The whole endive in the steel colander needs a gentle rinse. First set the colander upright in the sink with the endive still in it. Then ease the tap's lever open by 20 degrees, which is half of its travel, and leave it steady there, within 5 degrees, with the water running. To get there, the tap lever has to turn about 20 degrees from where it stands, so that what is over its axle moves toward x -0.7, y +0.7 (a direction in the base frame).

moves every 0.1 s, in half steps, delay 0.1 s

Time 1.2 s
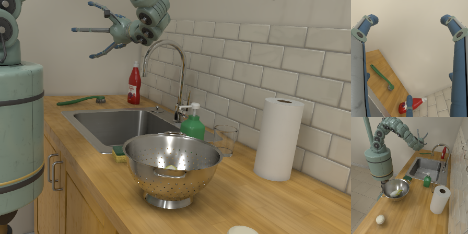C515 R425506575428507569569497572182t500400692i595469692m559581692r441581692l405469692e465465487

hold
R507502490498500497500t500506500i494502500m497495500r503495500l506502500
R515508474496500491500t500512500i489504500m493491500r507491500l511504500
R524514452492498483500t500511500i489503500m493491500r507491500l511503500
R532520433489496476500t500508500i490503500m494491500r506491500l510503500
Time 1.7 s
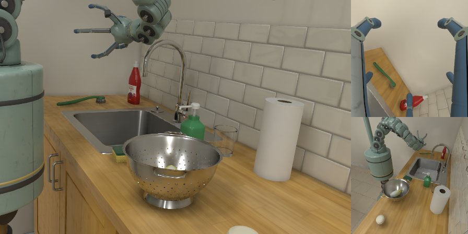C515 R427508572429512569569496572169t500409692i586472692m553573692r447573692l414472692e466464485

R538522424486494468500t500506500i490503500m494491500r506491500l510503500
R538520424483494465500t500505500i490503500m494491500r506491500l510503500
R536518428482492466500t500506500i490503500m494491500r506491500l510503500
R534518432482492466500t500507500i490503500m494491500r506491500l510503500
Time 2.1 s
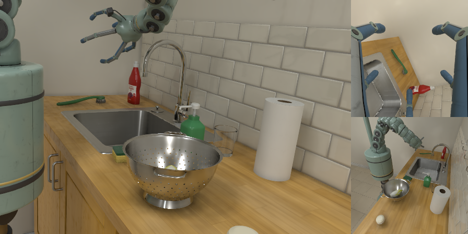C515 R435513556432534565565488575145t500418692i573476692m545562692r455562692l427476692e465454475

R532520436482490466500t500508500i490503500m494491500r506491500l510503500
R530516437482490466500t500508500i489503500m493491500r507491500l511503500
R528516441482490466500t500509500i489503500m493491500r507491500l511503500
R526516442480488467500t500509500i489504500m493491500r507491500l511504500
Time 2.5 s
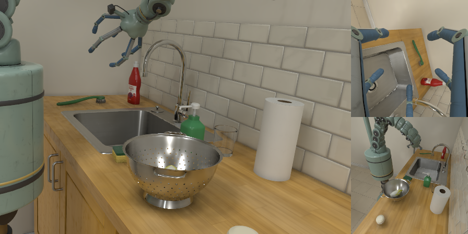C515 R442519542440558555557483581119t500428692i560480692m537551692r463551692l440480692e462442470

R525516443480486467500t500509500i489504500m493491500r507491500l511504500
R526516445481488469500t500509500i489504500m493490500r507490500l511504500
R524518446481488469500t500510500i489504500m493490500r507490500l511504500
R524520446479486469500t500510500i488504500m493490500r507490500l512504500
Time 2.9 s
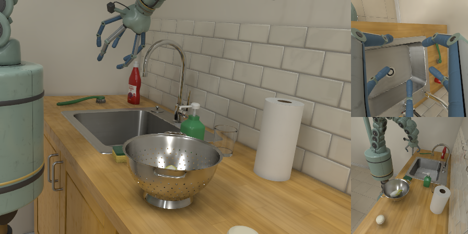C515 R449523529452577541545482587091t500440692i546485692m528539692r472539692l454485692e456433470

R523518447479486469500t500511500i488504500m493490500r507490500l512504500
R523518447477486470500t500512500i495502500m497495500r503495500l505502500
R524518446478486471500t500512500i496501500m497496500r503496500l504501500
R524520449478484471500t500512500l502501500
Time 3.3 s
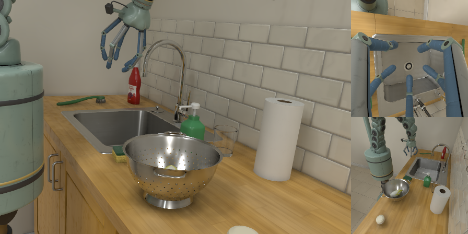C515 R455528516467591524533487594065t500455692i535489692m521529692r479529692l465489692e448425473

R522520446477484473500t500505499i490503498m495492498r506492498l510503498
R524520446475486471500t500514496i477507493m486481493r514481493l523507493
R526520445475486471500t500504499i497501499m498498499r501498499l503501499
R525522443475484474500t500500501i509497502m506508502r494508502l491497502
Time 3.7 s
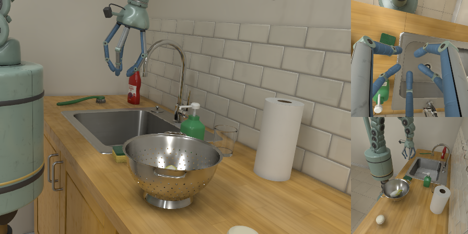C515 R461533504485599506520497598033t500470689i519494688m511516688r489516688l481494688e441421478

R524522442473484475500e462500546
R529524443475484474500e460506550
R527526437473484475500e464514548
R530526434472486473500e468522547
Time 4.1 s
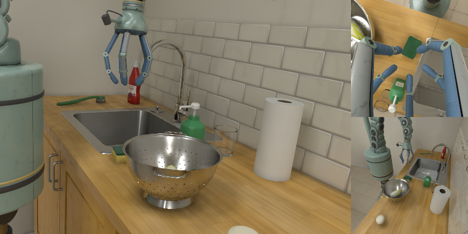C515 R468539490504599487510512599055t500466691i532490691m520528691r480528691l468490691e433421486

R532532433471486475500e473534551
R531538429472486476500e482548556
R533546427474486479500
R534554432477488483500
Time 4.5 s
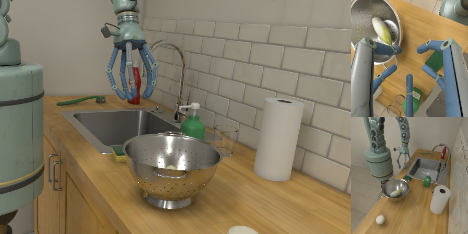C515 R476545474522593469503531595056t500466691i533489691m520528691r480528691l468489691e428428496

R528554448483492488500
R517548467
R511530484
R502514493
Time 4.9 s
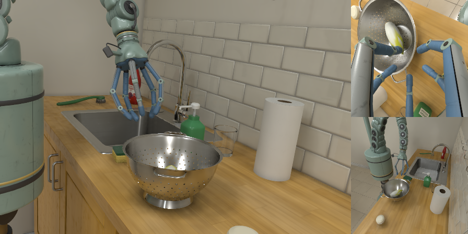C515 R482555464530587462501540592056t500466691i533489691m520528691r480528691l468489691e432441504

hold
hold
hold
R503514500t500503500i497501500m498498500r502498500l503501500
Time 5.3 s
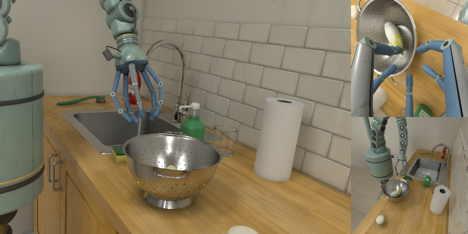C515 R482556464530587462501539592056t500466691i533489691m520528691r480528691l468489691e433442504

R503528498t500505500i496501500m497496500r503496500l504501500
R505540494i496501500l504501500
R508544491t500505500i496501500m497496500r503496500l504501500
R510548487t500505500i496501500m497496500r503496500l504501500
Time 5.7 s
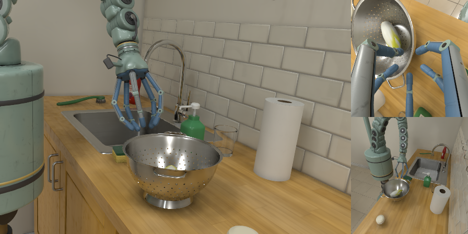C515 R483562463530587462501540592046t500471691i529491691m518524691r483524691l471491691e436447505

R510548487t500505500i496501500l504501500
R509538488t500505500i496501500m497496500r503496500l504501500
R507530492t500505500i496501500m497496500r503496500l504501500
R505518496t500505500i496501500l504501500
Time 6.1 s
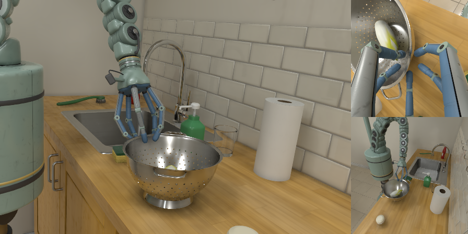C515 R485571460530587462501540592034t500478691i524492691m514519691r486519691l476492691e441456506

R502506499t500505500i496501500m497496500r503496500l504501500
Rt500505500i496501500l504501500
Rt500505500i496501500m497496500r503496500l504501500
Rt500504500i496501500m497496500r503496500l504501500
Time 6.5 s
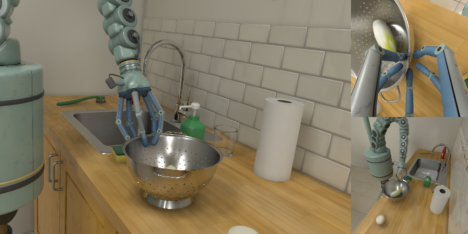C515 R485573460530587462501539592022t500485691i519494691m511515691r489515691l481494691e443458507

Rt500505500i496501500l504501500
Rt500499500i496501500m497496500r503496500l504501500
Ri496501500m497496500r503496500l504501500
Ri496501500l504501500
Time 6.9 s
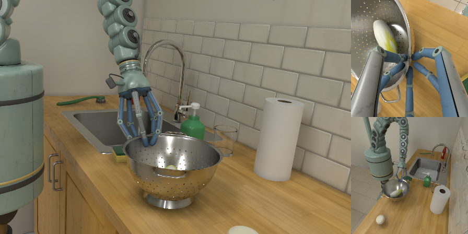C515 R485573460530587462501539592014t500486692i514495691m508510691r493510691l486495691e443458507

Ri496501500m497496500r503496500l504501500
Ri496501500m497496500r503496500l499500500
Ri496501500m497496500r503495500l499500500
Ri495501500m497496500r504494499
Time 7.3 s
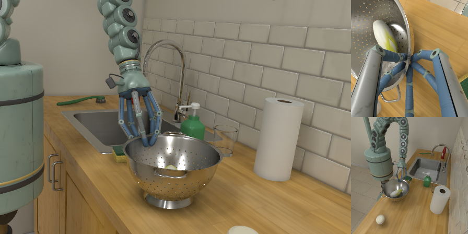C515 R485573460530587462501539592009t500485692i510497692m505506692r494508693l486496692e443458507

Ri495502500m497495500r504494499
Ri494502500
Rt500502499i496501498m497496497r503495497l503501498
Rt500515494i480507489m487482488r514481488l520507491
Rt500527487i464512477m477468476r524467476l536512480
Rt500535482i454515469m471460468r530458467l546515472
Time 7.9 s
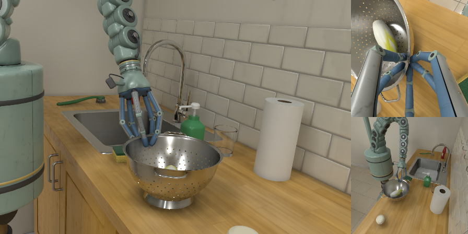C515 R485573460530587462501539592006t500486691i507498692m504505692r495507693l487496691e443458507

Rt500533482i455515469r530458466
Rt500532483m475465472r530459467
hold
hold
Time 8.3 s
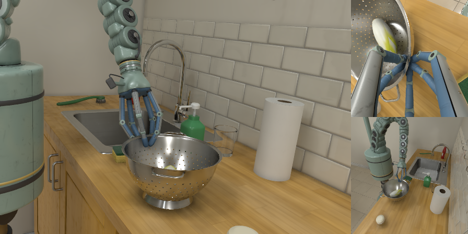C515 R485573460530588463501539592001t500488691i506498691m500500689r496506692l489496691e443458506

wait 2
Rr530459467l543515473
Rl543516473
Rl543516473
Rl543516473
Rl543516472
R501494502l543516472
R501480502l543516472
R500464500l543516473
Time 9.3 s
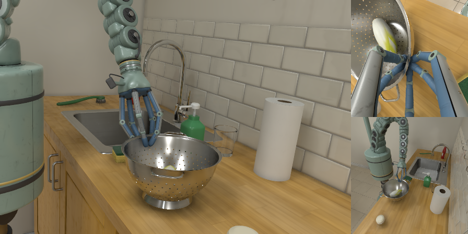C515 R485573460530588463501539592001t500488691i506498691m500500689r496506692l489496691e443457506

R499450498l544516473
R498438501l543516472
R498442501l543516472
R500456500l544516472
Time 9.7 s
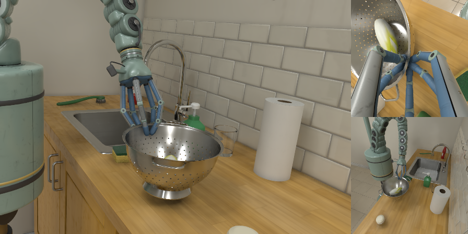C515 R485563460530588464501538593001t500488691i507498691m500500689r496506692l489496691e440448502

R503476500l543516472
Rl544516472
R497496500l543516472
Rl543516472
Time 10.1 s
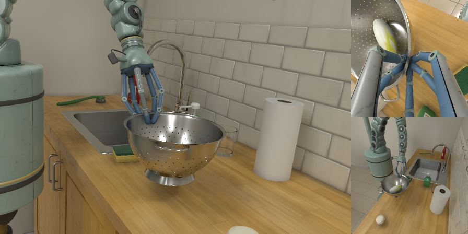C515 R486558460530588463501538592001t500488691i507498691m500500689r496506692l489496691e438443500

Rl543516472
R493496508l543516472
R484490522498496497500l543516472
R470480543498492497500l543516472
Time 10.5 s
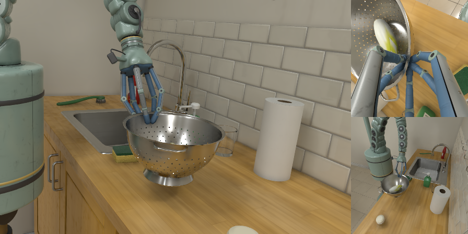C515 R485558461530588463501538592001t500488691i506498691m500500689r496506692l489496691e437443500

R454472562496488498500l543516472
R444468575497486500500l543516472
R440464583497484500500l543516472
R440464586497482500500l543516472
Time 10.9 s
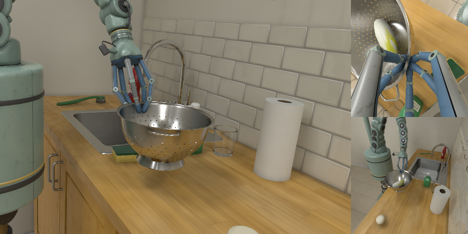C515 R477553473533588466494538592001t500488691i507498691m500500689r496506692l489496691e424438506

R438466587497480500500l543517472
R439470589499478498500l543517472
R439474592499478498500l543517472
R439482592497478500500i454515469l543517473
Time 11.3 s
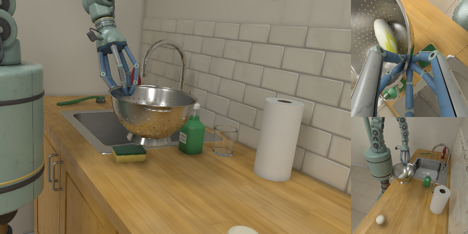C515 R464546491538588471480538590001t500488691i506498691m500500689r496506692l489496691e406433511

R441490595497476500500i455515470l543517473
R444502595497474500500t500531484l543517473
R447514596497474500500l543517472
R454528598499474498500l543517472
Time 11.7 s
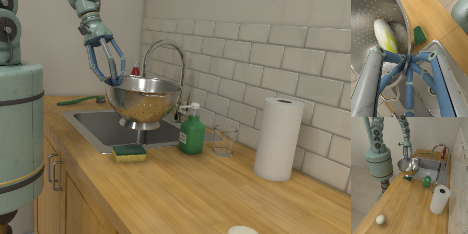C515 R452544511542588478465538585001t500488691i506498691m500500689r496506692l489496691e392432516

R458538597500474497500i455515469l543517472
R465548592499474498500l543517472
R469554589499476498500i455515470l543517473
R477560588500476497500l543517473
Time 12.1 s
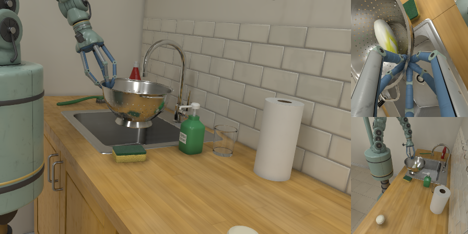C515 R444552531546588485450539577001t500488691i506498691m500500689r496506692l489496691e384439526

R481566585500476497500l543517473
R486570581502476499500l543517473
R490570583502476499500l543517473
R493574580500478497500l543517473
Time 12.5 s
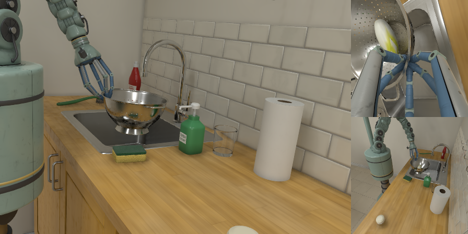C515 R440566550547588493438539568001t500487691i506498691m500500689r496506692l489496691e381452538

R498574580500480497500l543517473
R501578577503480498500l543517473
R502580576503482498500l543517473
R504584572503486498500l543517473
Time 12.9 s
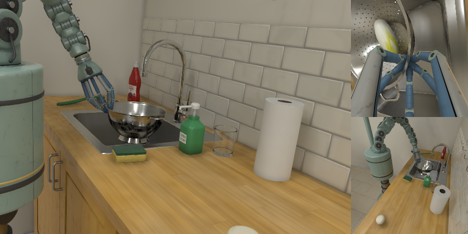C515 R439582567548588499429539558001t500488691i506498691m500500689r496506692l489496691e383468547

R502588566502490499500l543517473
R503588553l543517473
R504586545l543517472
R505572534l543517473
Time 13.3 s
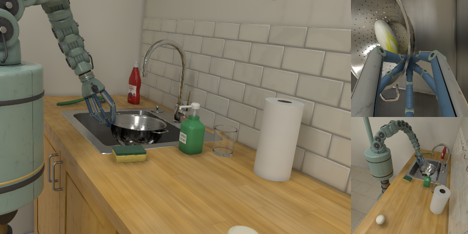C515 R439600581547588502425539553001t500487691i506498691m500500689r496506692l489496691e394487553

R503552520l543517473
R503538508l543517473
R504532502l543517472
R503526500502500496500l543517472
